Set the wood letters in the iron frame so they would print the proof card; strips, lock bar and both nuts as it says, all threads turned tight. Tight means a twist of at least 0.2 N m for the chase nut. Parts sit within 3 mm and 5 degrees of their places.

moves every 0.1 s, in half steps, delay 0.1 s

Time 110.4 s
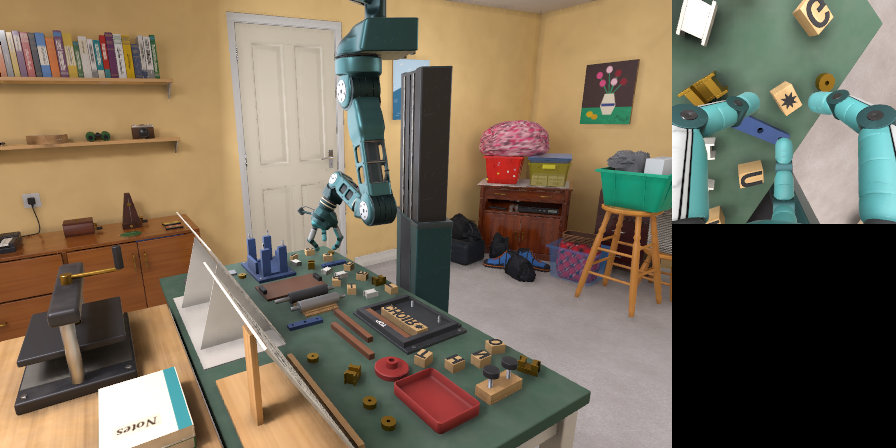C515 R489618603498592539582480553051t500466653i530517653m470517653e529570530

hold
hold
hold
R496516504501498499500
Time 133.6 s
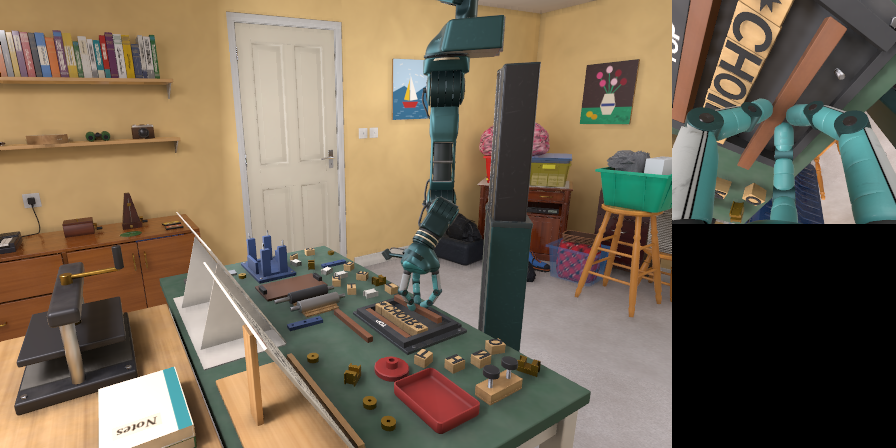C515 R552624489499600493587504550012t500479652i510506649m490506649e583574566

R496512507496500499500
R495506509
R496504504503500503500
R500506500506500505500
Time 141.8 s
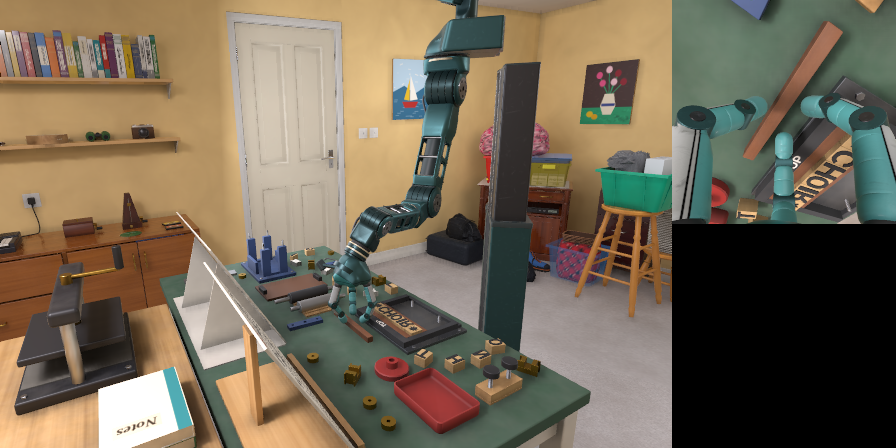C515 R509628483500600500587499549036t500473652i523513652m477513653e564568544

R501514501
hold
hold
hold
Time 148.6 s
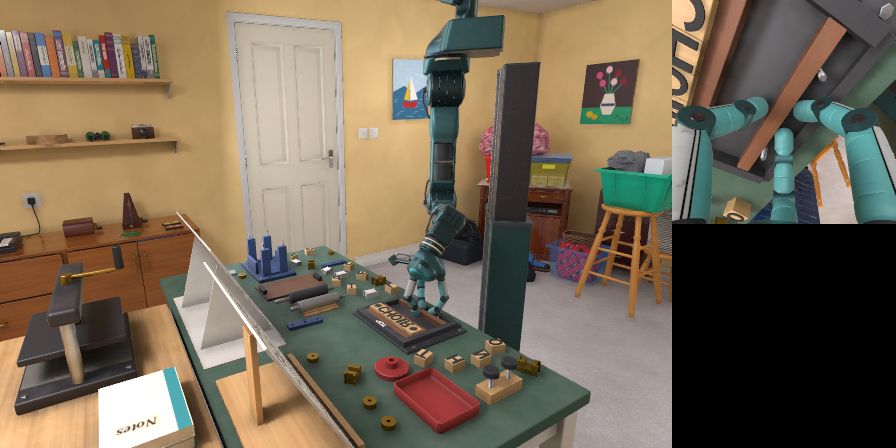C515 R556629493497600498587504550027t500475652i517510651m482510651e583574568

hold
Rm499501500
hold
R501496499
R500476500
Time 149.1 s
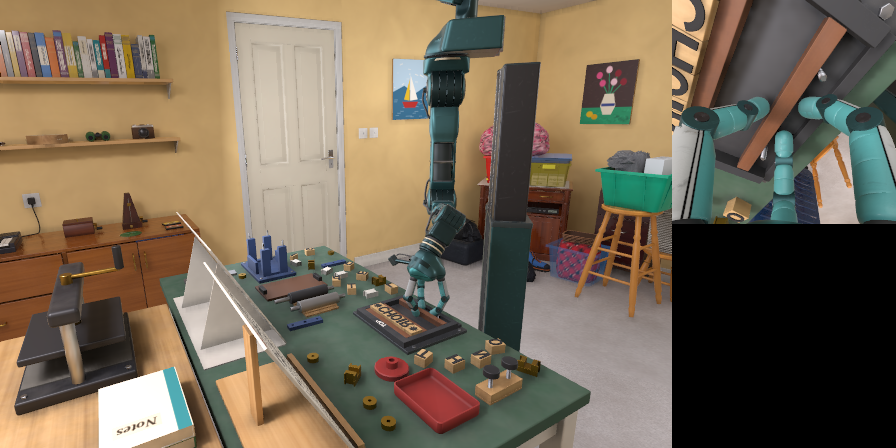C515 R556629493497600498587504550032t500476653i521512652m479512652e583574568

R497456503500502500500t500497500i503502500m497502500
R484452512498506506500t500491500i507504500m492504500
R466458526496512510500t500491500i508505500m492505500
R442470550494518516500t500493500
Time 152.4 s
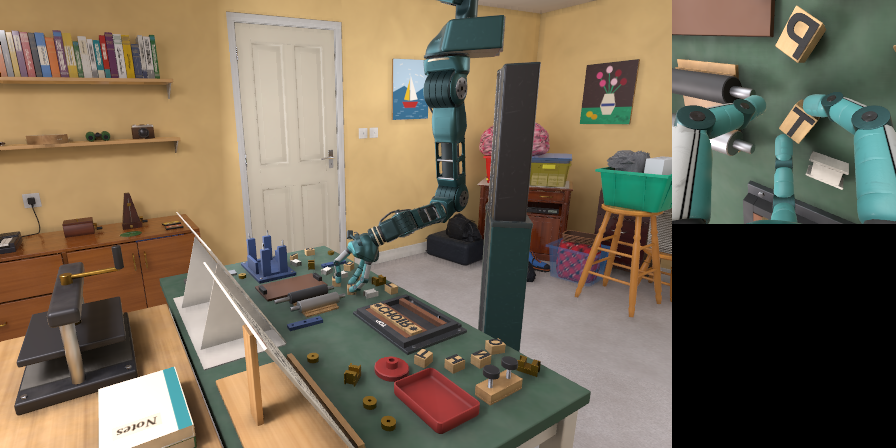C515 R507627534456590499590544502038t500474653i524514652m476514653e595573581

Rt500511496i486492494m514492494
Rt500508497i488493495m513493495
Rm512493495
Rt500491503i500500501m500500501
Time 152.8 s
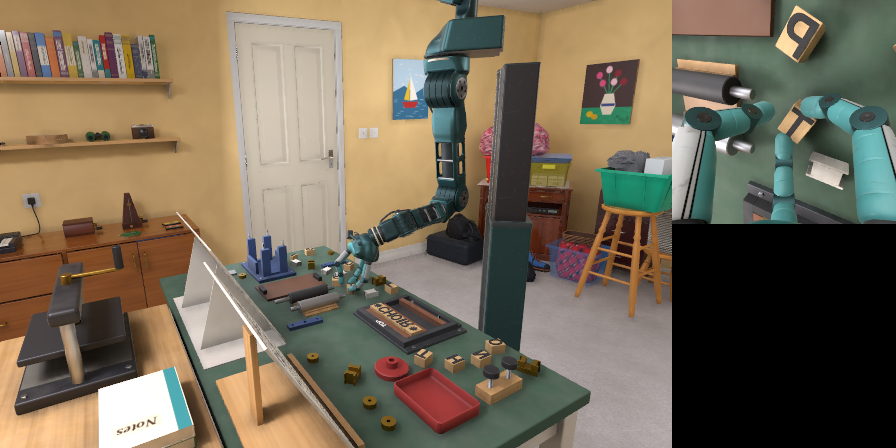C515 R507627534456590499590544502029t500483649i523513651m477513652e595573581

hold
Rt500492503i499500501m500500501
hold
R500488500i498499500m502499500
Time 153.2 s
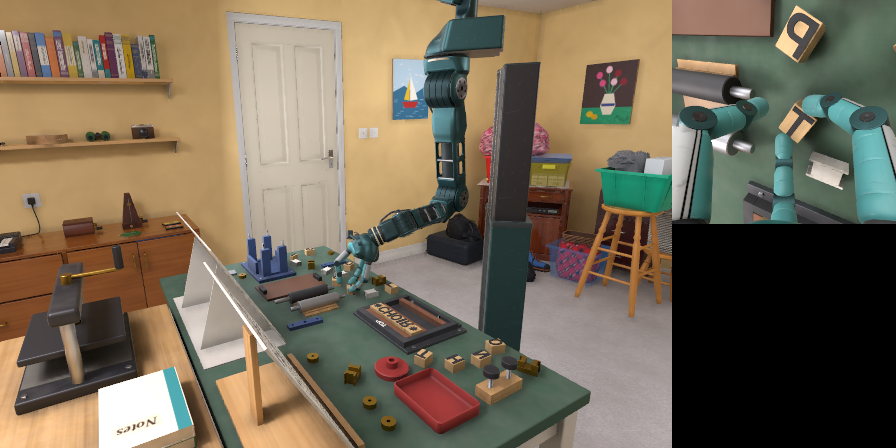C515 R507627534456590499590544502037t500474652i524514653m476514653e595573581

R500464500i497498500
R500456500494506498500
R503468497486516495500m503498499
R504482496473526492500i497498499
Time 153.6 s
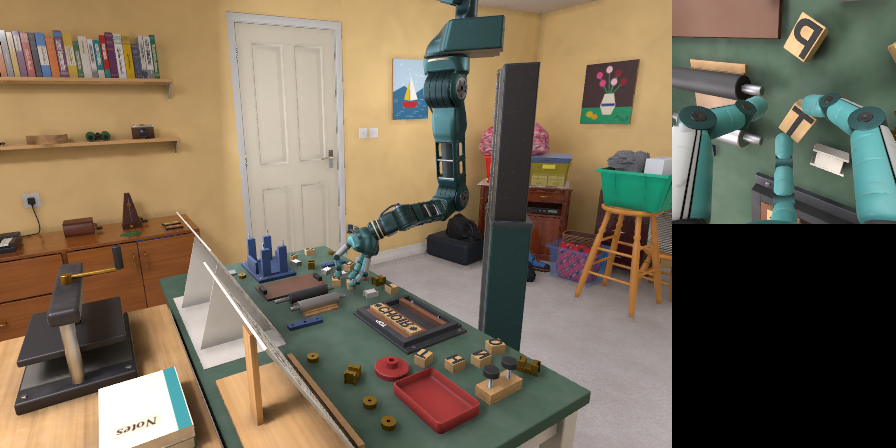C515 R507621534457590498590543500037t500474652i524514653m476514653e595573581

R507486493462536488500
R509486492458544484500
R512488492455548484500i496498498m504498498
R514490491455546484500
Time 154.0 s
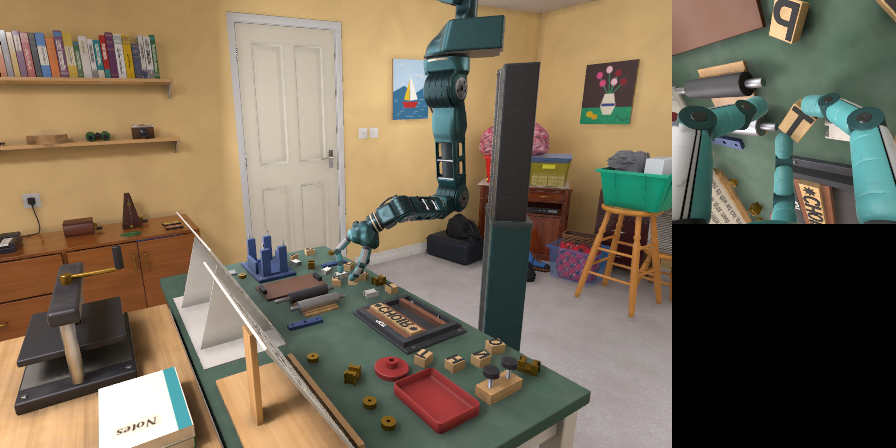C515 R509618533462591485589532468037t500474652i524514653m476514653e595573580

R514494491455546484500
R513494488456546483500m504497498
R513494488456546483500
R515494486459548483500
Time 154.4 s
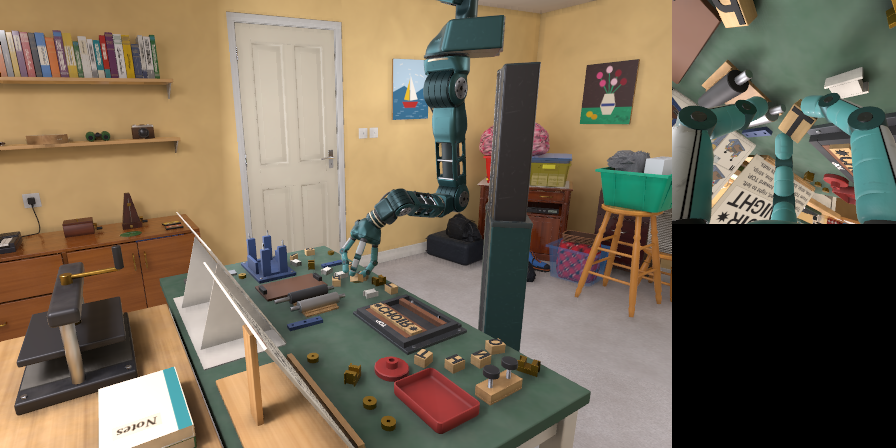C515 R512616529464587466571502430036t500474652i523514653m476514652e595573579

R515498486461548481500i496497498m505497499
R515498484462550480500
R516498485463550478500i495497498
R515496484465550477500
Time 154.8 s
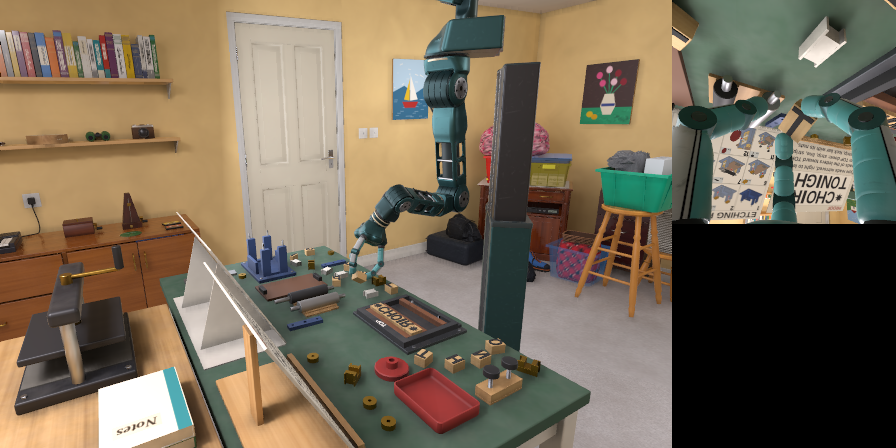C515 R515615527461581456545475414036t500474652i524514653m477513653e595573579

R515498484466550475500
R514498481466552475500m505497498
R514498481467552474500
R514498481470552473500i494497498
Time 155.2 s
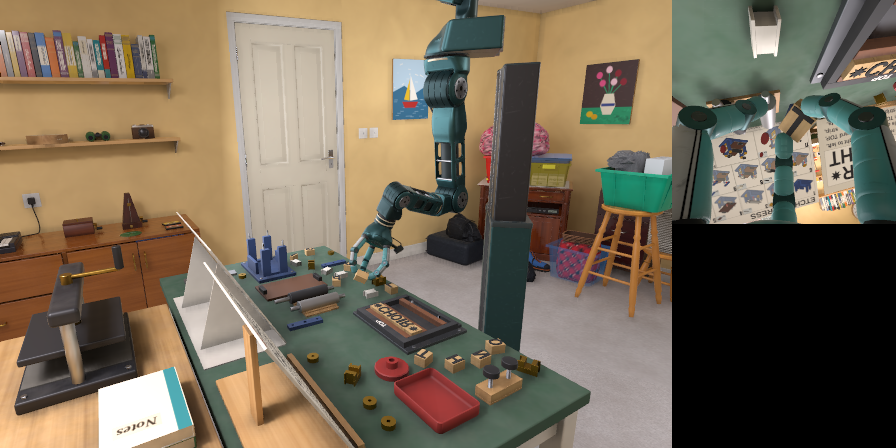C515 R518614522456575451500445416036t500474652i524514653m477513653e593574577

R514498481471552472500
R514500478473552470500m506497498
R511500478474552469500
R511500475475552467500i494496498
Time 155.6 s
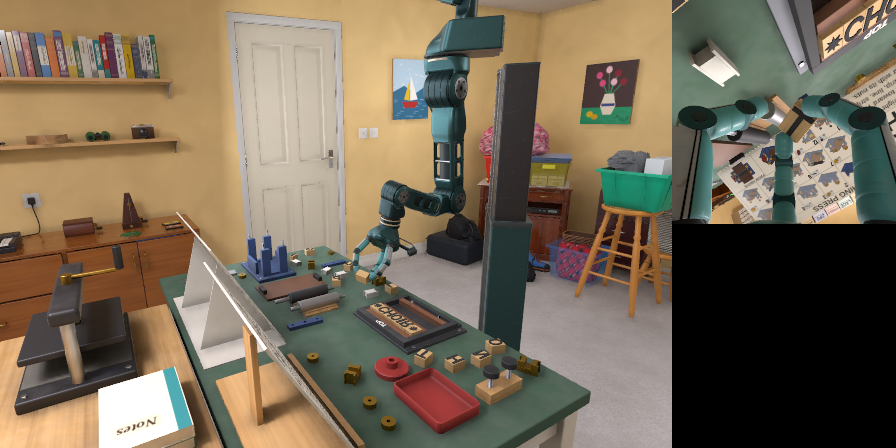C515 R521614518453574452463434434036t500474652i523514653m477513653e591574576

R510500474475552467500
R510502474477552466500
R510502477478552464500
R513502479481552464500m506496497
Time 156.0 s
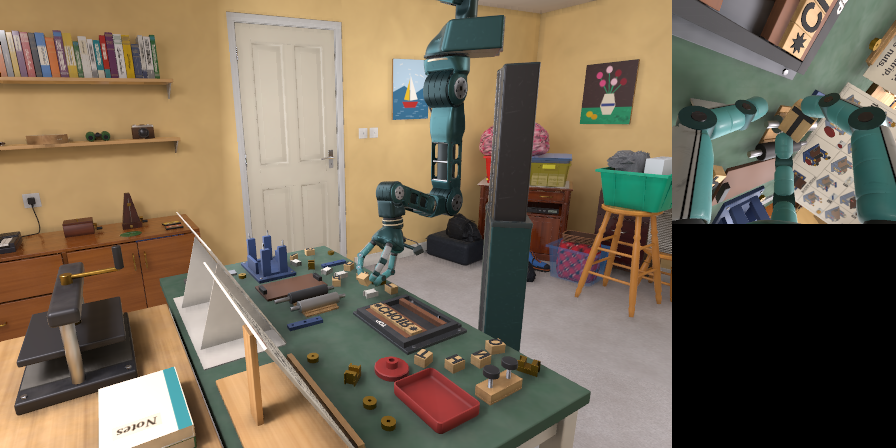C515 R523614513453577457428439467036t500474652i523513653m477513653e587574573

R514502481484550461500i493496497
R514500481485548457500
R516498482486548455500
R516496485490548454500i493496498
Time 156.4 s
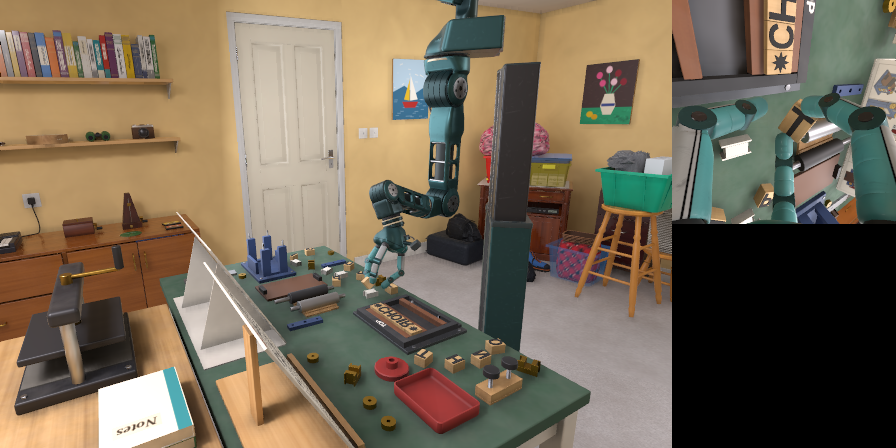C515 R527615509462585463408460504036t500474652i523513652m477513652e584574570

R519496488494544452500
R522496490496542451500
R525500493497542449500m507496498
R524502492498542451500
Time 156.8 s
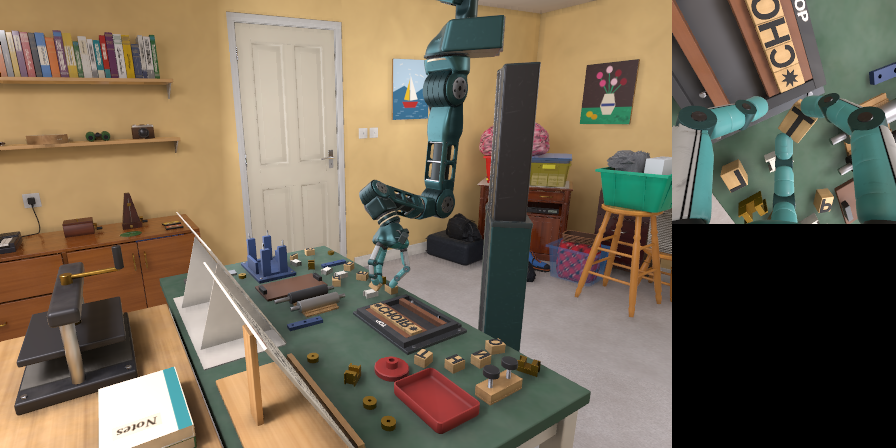C515 R531614506481593468407494537036t500474652i523513653m477513652e579574567

R521506489497544449500
R519510488496544451500
R519512485494544452500
R516514485495540458500i492496497
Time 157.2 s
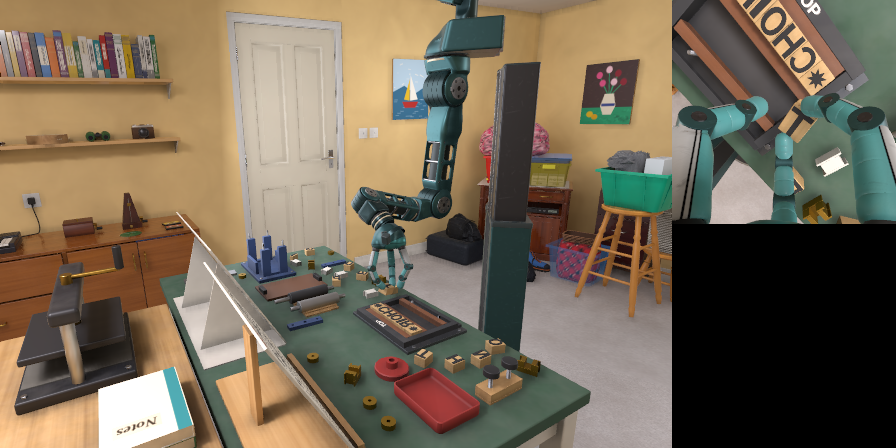C515 R536616504506595468428526564036t500474652i523513653m477513653e577574566

R512512489496534465500
R508508494497522479500m508496497
R505504497498510490500
hold
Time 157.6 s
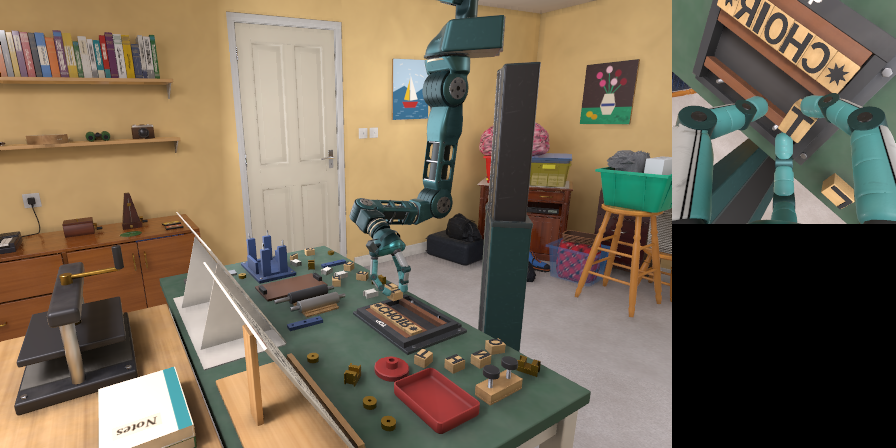C515 R540618501522590462454543578036t500474652i523513653m477513653e578574567

hold
hold
R500506500500502503500m508495497
R500512500502502504500
R500520500
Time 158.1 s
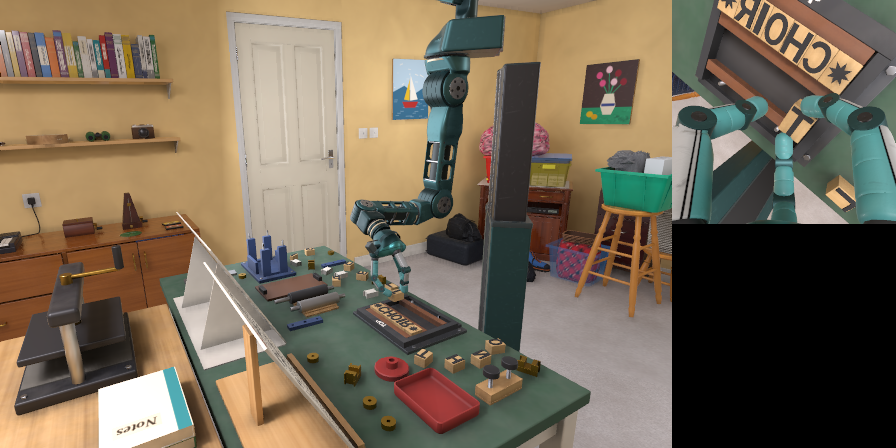C515 R540619501521590462456544578036t500474652i523513653m477513653e579574567

R500524500
R499522501i492495497
R499516501
R497510503m509495497
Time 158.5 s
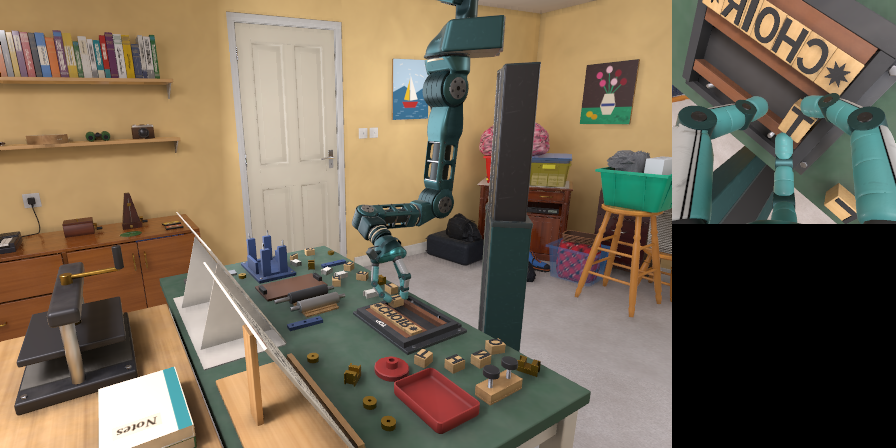C515 R540623501521590462456543578036t500474652i523513653m477513653e579574567

R498506506
R498504506
hold
hold
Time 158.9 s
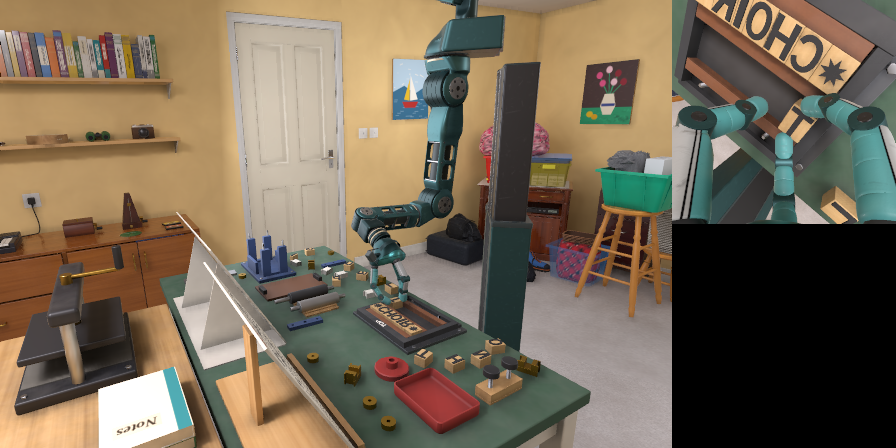C515 R539625502521590462455543578036t500474652i523513653m477513653e578574567

Rt500497500i494497497m506497497
Rt500494500i497499497m502499497
Ri498499497
Ri499499497m501500497
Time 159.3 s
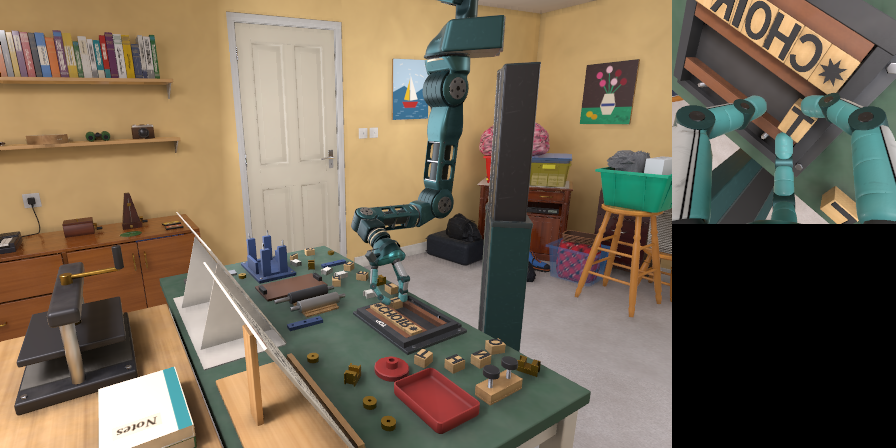C515 R539625502521590462456543579038t500472652i523514652m477513652e578574567

Ri500500498m500500498
Ri500500499m500500499
Ri501500500m499500500
Ri501501501m499501501
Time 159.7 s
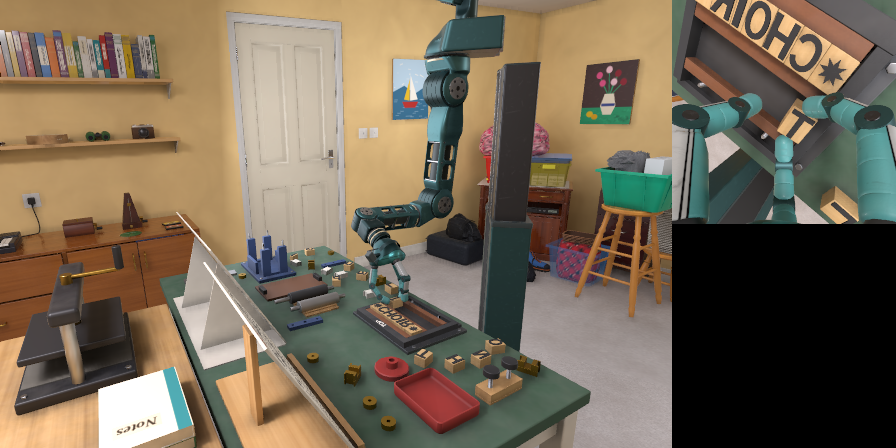C515 R539625502521590462456543579042t500468652i524514650m476514650e578574567

Ri502501502m498501502
Ri502501502m498501502
Ri502501501m498501501
R500498500i501501501m498501501
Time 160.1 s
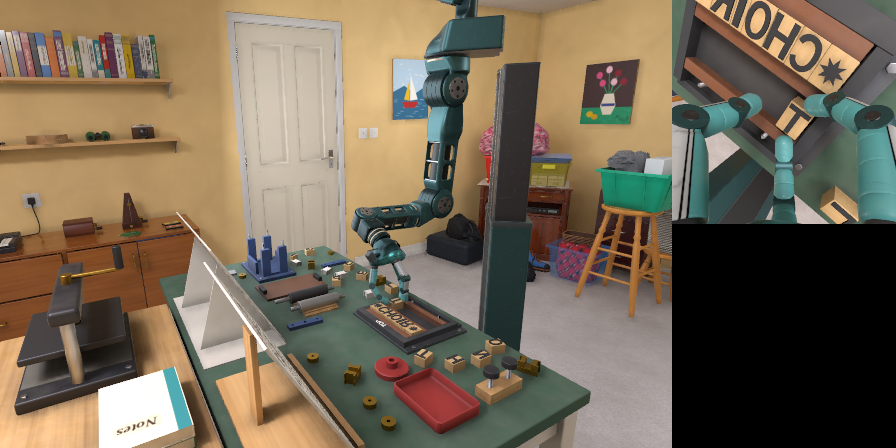C515 R539624502521590462455543579044t500468652i527515652m474515651e578574567

R500478500m497502501
R503458497500502500500t500497500i503502500m496502501
R516458479503506500500i502501500
R536472457507508501500t500498500i502501500
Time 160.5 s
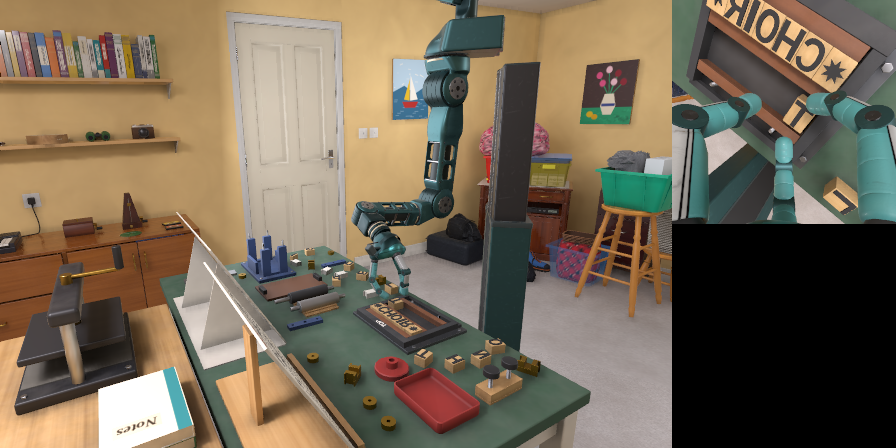C515 R540618500520591463457542580050t500466652i529517652m471517652e580574567

R560486430510512501500
R577496410508516499500
R586500403506518500500
R591500404504520501500
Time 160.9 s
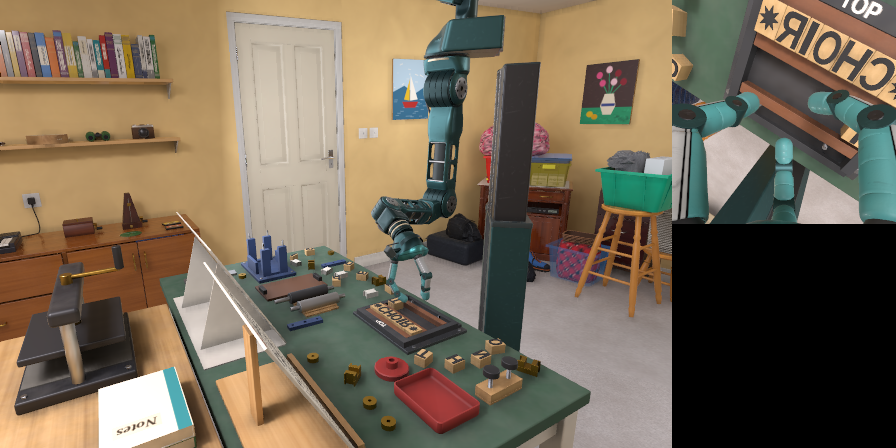C515 R555617483516593468466536587051t500466652i529517652m470517653e582574568

R591498407499520501500
R594498409494518500500
R595500411492518501500
R594502415489518501500
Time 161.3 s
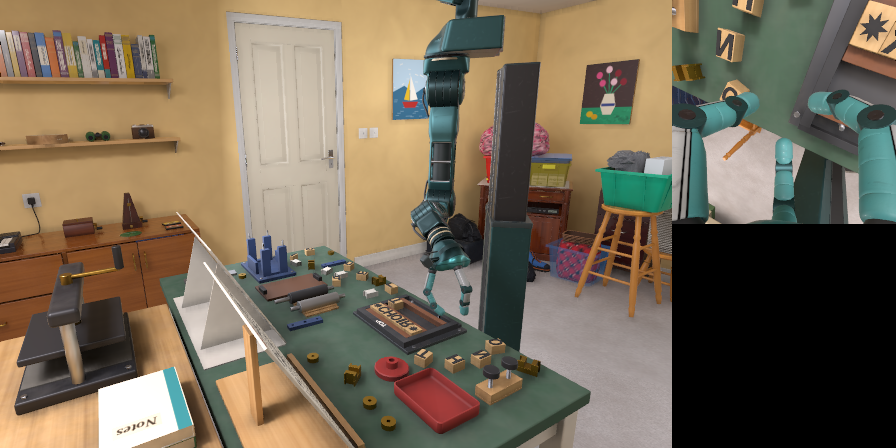C515 R574617464510593465477537590051t500466652i529517652m470517653e582574564

R581506430486514501500
R561508450489510501500
R532506473493504499500
R511502491
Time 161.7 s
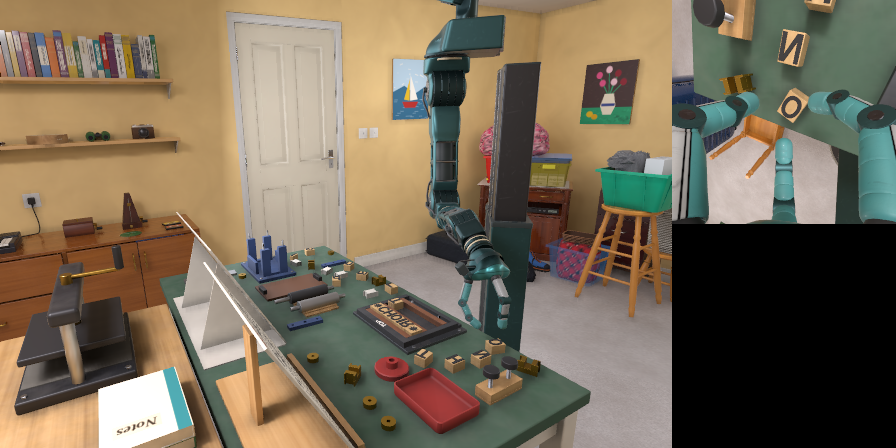C515 R587618452507590458484543589051t500466652i529517652m470517653e583574558

R500502500
hold
hold
hold
R501516496500496500500
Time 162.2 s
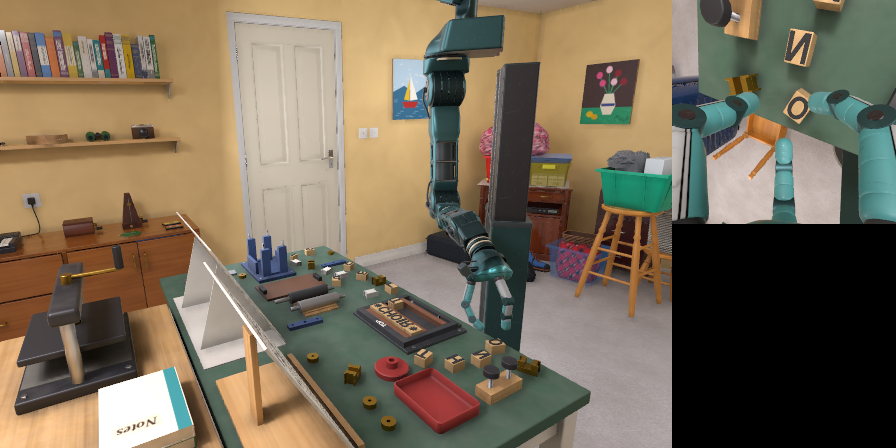C515 R587618452507590457484543589051t500466652i529517652m470517653e583574558

R502532491500494500500
R502536489
R502532489500498500500
R502526491
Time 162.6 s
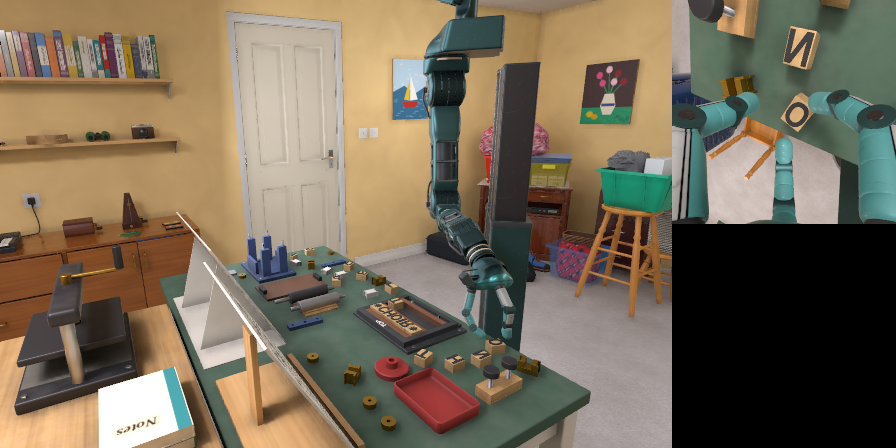C515 R588624450509590458482543588051t500466652i529517652m470517653e583573556

R501518496
R501508499
hold
hold
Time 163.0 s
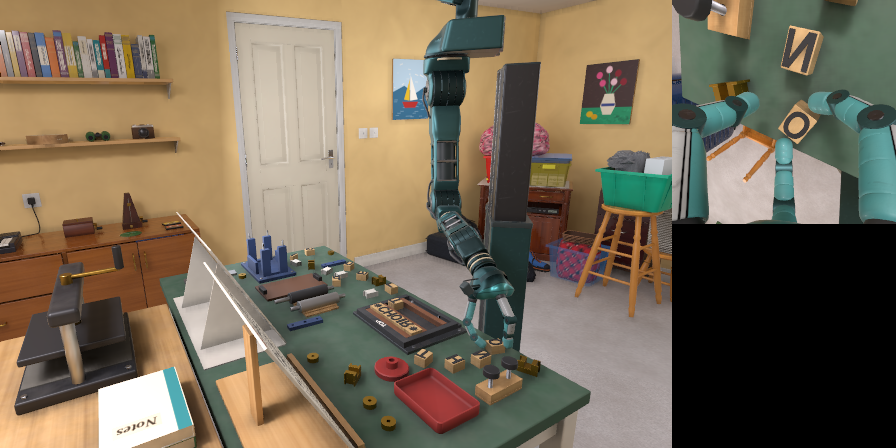C515 R588627449509590458481543588051t500466652i529517652m470517653e583573555

R500500500t500502500i498499500m503498500
Rt500505500i496498500m505497500
hold
Rt500504500i496498500m505497500
Rt500504500i496498500
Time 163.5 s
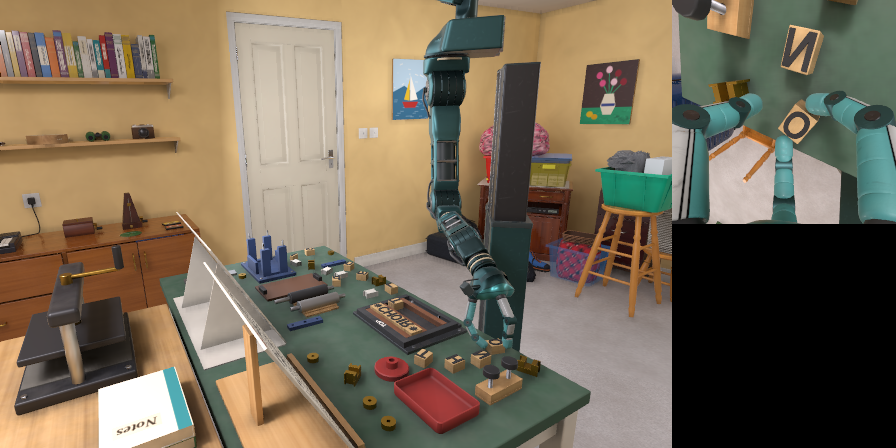C515 R588627449509590458481543588044t500470652i527515652m474515653e583573555

Rt500503499i495497498m505497498
Rt500507498i490494496m510494496
Rt500511496i485491493m516491493
Rt500510496i485491493m516491493
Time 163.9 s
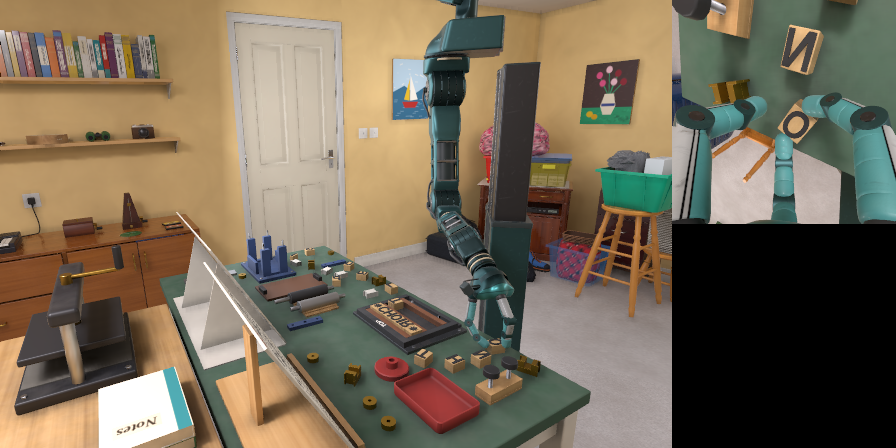C515 R588627449509590458481543588036t500474651i524514652m477513652e583573555

hold
Rt500492504i499500501m499500501
hold
hold
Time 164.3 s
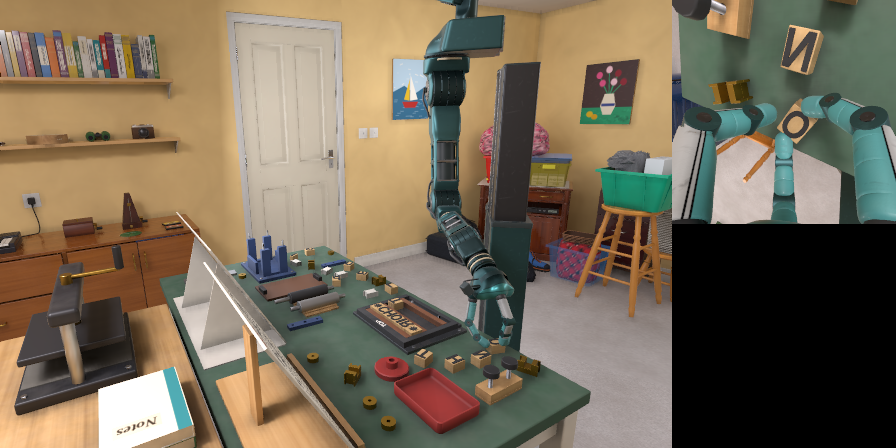C515 R588627449509590458481543588033t500479650i524514652m477513653e583573555

hold
R500476500i497498500
R497452503
R484446515501494501500
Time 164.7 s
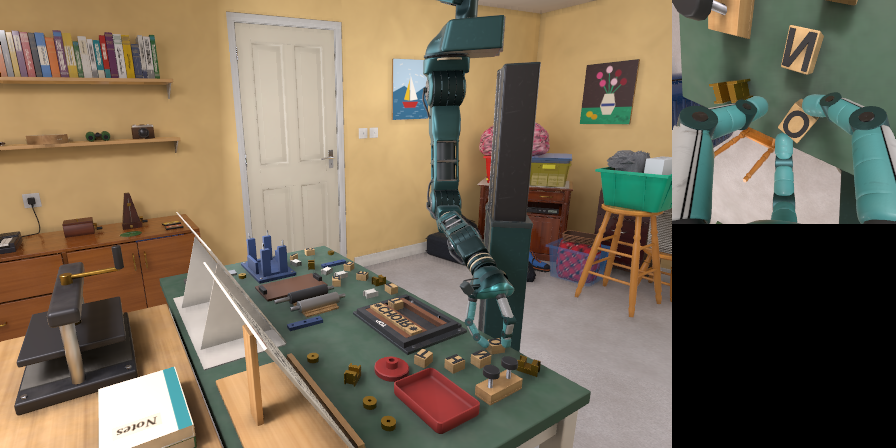C515 R588624449509590457481543588037t500474653i524514653m476514653e583573555

R465454533503490500500i497498499m502499499
R441460555504486498500
R421464571504484498500m503498499
R411476582504482498500i496498499m503498499
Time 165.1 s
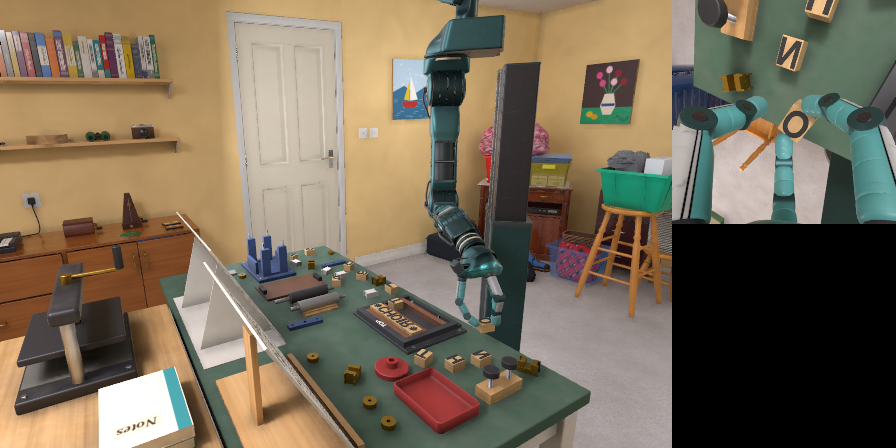C515 R581615456511591460476542587037t500474653i524514653m476514653e582574560

R410492586504482498500i496498498
R410500589503482500500m504498499
R412504590501484501500m504498498
R412512590499484501500
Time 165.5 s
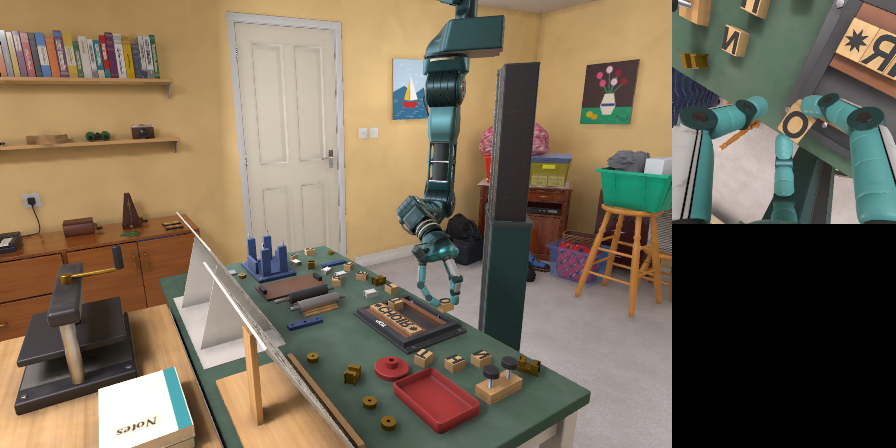C515 R561612477518591463464541584037t500474653i523513653m476514653e581574567

R417520587496486502500m505497498
R433528572497488500500i496498498
R451532553497492500500
R473522527500496500500
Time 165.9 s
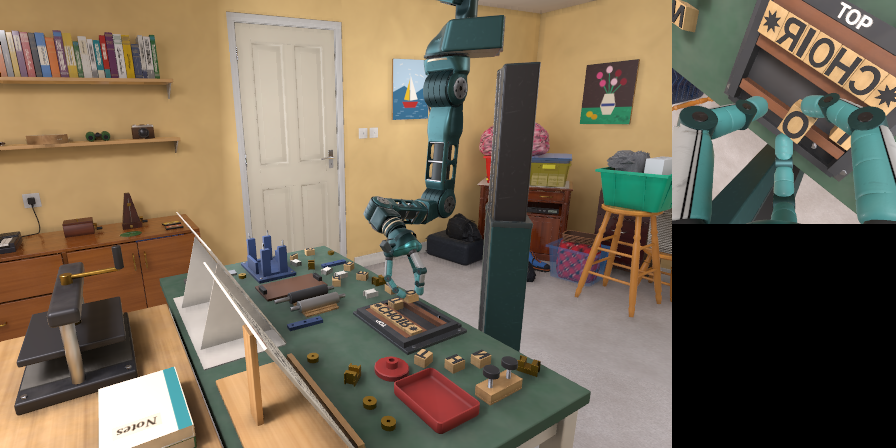C515 R545616493521590462456544578036t500474653i523513652m476514652e579574567

hold
Rm505497499
hold
Ri495497499m506497499
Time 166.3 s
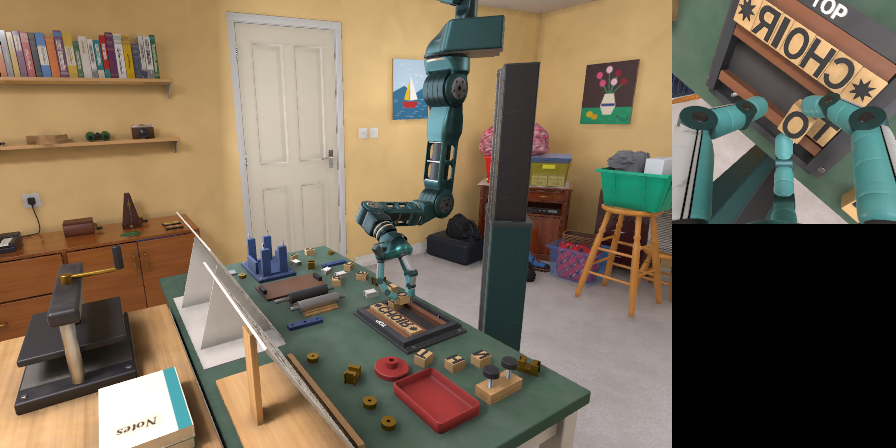C515 R543618495521590462455544578036t500474653i523513652m476514653e579574567

Rm506497498
R500506500
R500512497501502499500
R501518496
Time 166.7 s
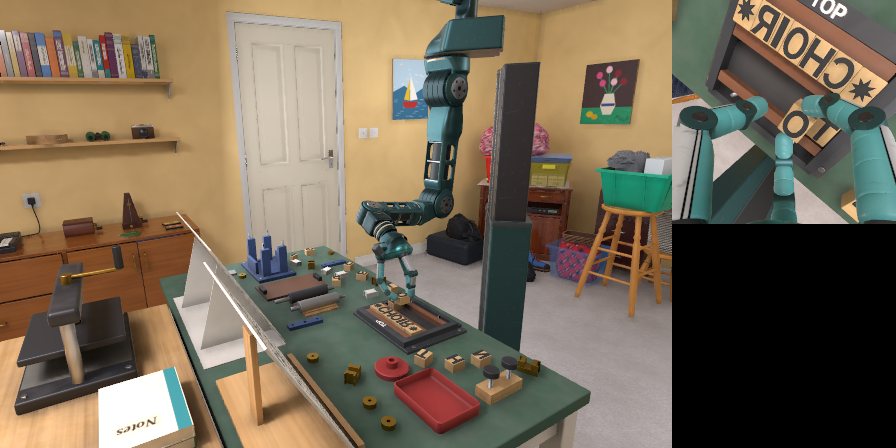C515 R543619495521590462455543578036t500474653i524514653m477513653e579574566

R501522499i494497498
R500522503
R499518504
R496512504m506497498
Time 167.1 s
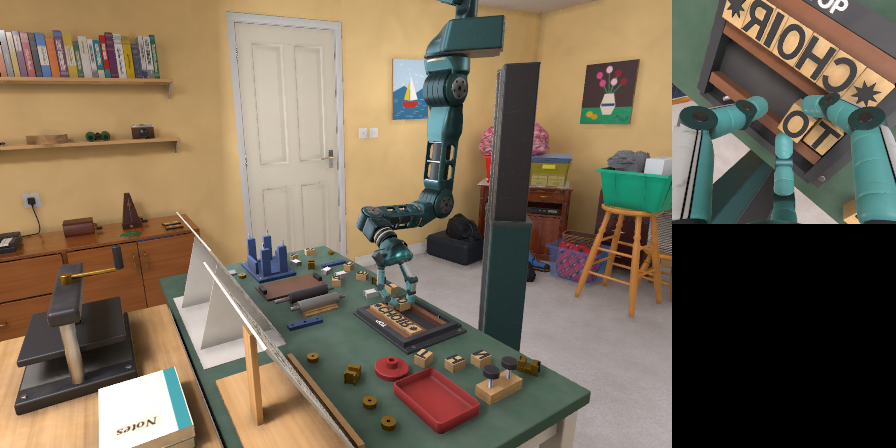C515 R543623495522590463456543579036t500474653i524514653m477513653e579574566

R496506507i493496497m506497497
R496504507
hold
R499502501
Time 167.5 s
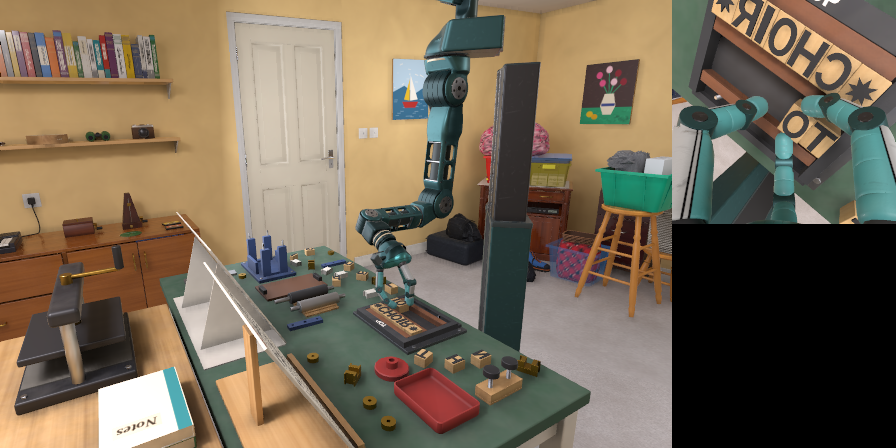C515 R543625496521590462456543579036t500474653i523513653m477513652e578574566

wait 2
Rt500498500i495497498m504497498
Rt500494500i499500498m501500498
R499500501i500500498m500500499
Ri501500498m499501499
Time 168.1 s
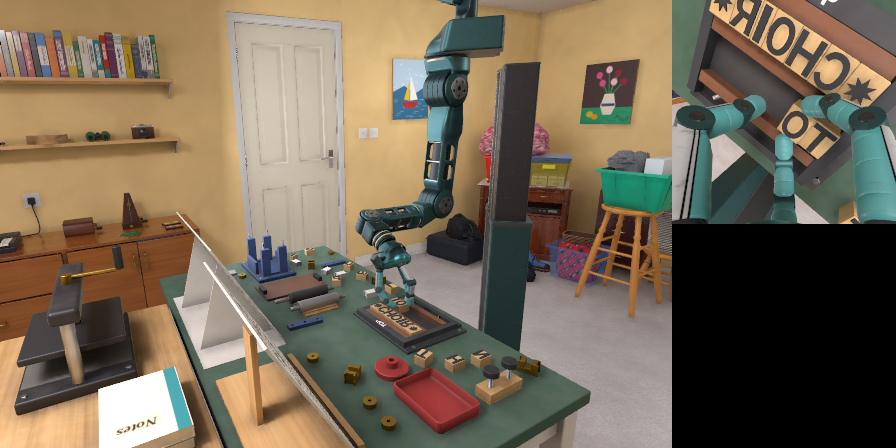C515 R543625496521590462456543579040t500469653i524514652m476514651e578574566

Ri501501499
Ri501501500m498501500
Ri502501500m498501500
Ri502501501m498501501
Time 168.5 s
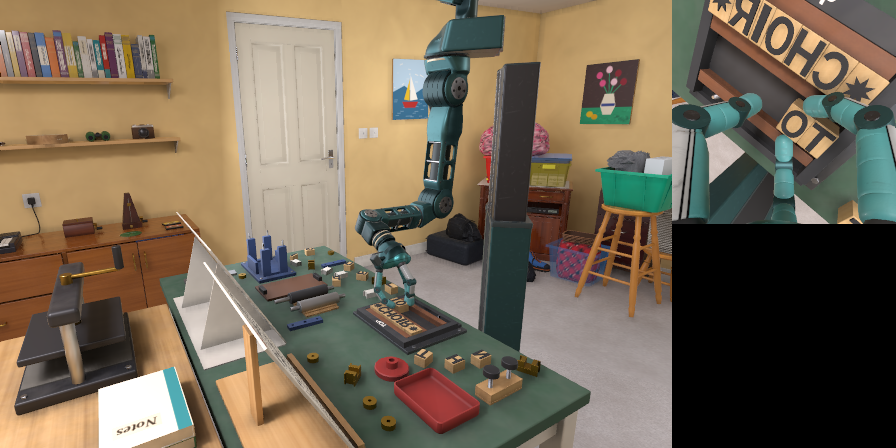C515 R542625496521590462456543579043t500468653i525515651m475515651e578574566

Rm497502501
Ri502501502
Ri503502502
R500498500m497502501
R500480500
R503460497t500498500i505503501m496502501
